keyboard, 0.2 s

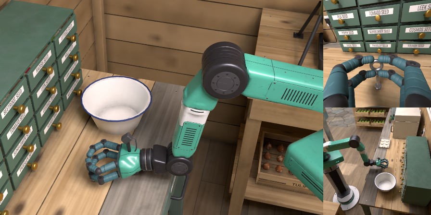R -177 936 848, -99 14 5, 5 4 100, 7, tips 18 -13 130, 18 10 130, -18 9 130, -18 -10 130. Camera 1006, 2 66 76, 100 -3 0

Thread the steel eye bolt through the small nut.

> d2 f1 j2 x7
